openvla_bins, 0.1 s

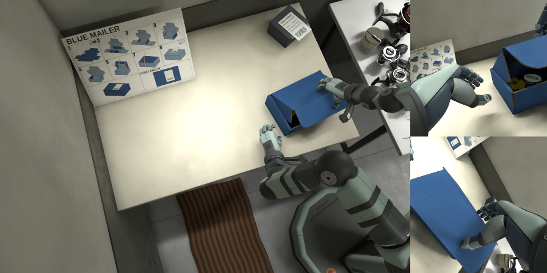R 421 -135 1203, 0 27 96, -58 -78 22, 69, tips 13 -2 105, 17 80 105, 3 80 105, -11 80 102. L 248 -13 1223, 38 -31 87, 56 83 5, 30, tips 12 -18 104, 17 -61 106, 3 -61 105, -11 -62 102. Base. Camera 1291, -1 -28 -96

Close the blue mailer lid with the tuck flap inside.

128 128 128 128 128 128 219 128 128 128 128 128 128 128 128 128 128 128 128 126 127 128 127 125 141 96 128 128 128 128 128 128 128 128 128 128 128 128 128 128 128
